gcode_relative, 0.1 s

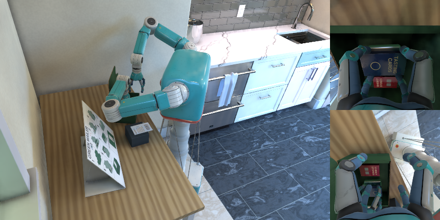R 347 -58 932, 0 0 -100, -83 56 0, 100, tips 0 -57 123, 57 0 123, 0 57 123, -57 0 124. L 379 106 859, -1 1 -100, 55 84 1, 83, tips 0 49 123, 47 0 123, 0 -47 123, -45 0 123. Base. Camera -99 1305 1870, 13 -78 -62, -97 -22 7

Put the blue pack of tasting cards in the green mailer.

T1 G91 G1 X0.0 Y0.0 Z0.0 A0.0 B0.0 C0.0 S100.6
T2 G91 G1 X-0.4 Y0.1 Z-6.2 A0.0 B0.0 C0.0 S68.6
